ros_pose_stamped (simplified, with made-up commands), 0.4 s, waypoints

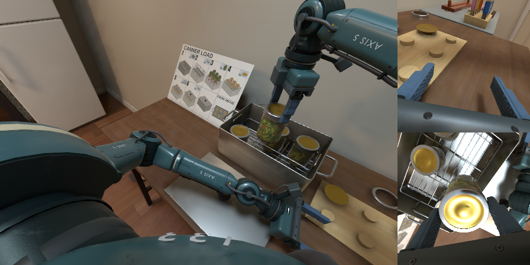R 530 69 258, -1 2 -100, -83 -56 0, 70. L 366 -140 56, 9 -96 -26, -100 -9 -1, 88. Base. Head 33 43. Camera 99 46 521, 61 40 -68, 55 -83 0
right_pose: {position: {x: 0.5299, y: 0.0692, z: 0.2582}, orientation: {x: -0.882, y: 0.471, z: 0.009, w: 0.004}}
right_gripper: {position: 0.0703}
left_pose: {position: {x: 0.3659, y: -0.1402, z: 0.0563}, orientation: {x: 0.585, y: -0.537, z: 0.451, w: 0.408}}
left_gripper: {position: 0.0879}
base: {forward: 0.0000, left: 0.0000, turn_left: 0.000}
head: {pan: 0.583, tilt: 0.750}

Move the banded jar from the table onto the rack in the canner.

right_pose: {position: {x: 0.5380, y: 0.0628, z: 0.1688}, orientation: {x: -0.882, y: 0.470, z: 0.005, w: 0.005}}
right_gripper: {position: 0.0607}
left_pose: {position: {x: 0.3654, y: -0.1405, z: 0.0567}, orientation: {x: 0.585, y: -0.537, z: 0.451, w: 0.407}}
head: {pan: 0.580, tilt: 0.750}
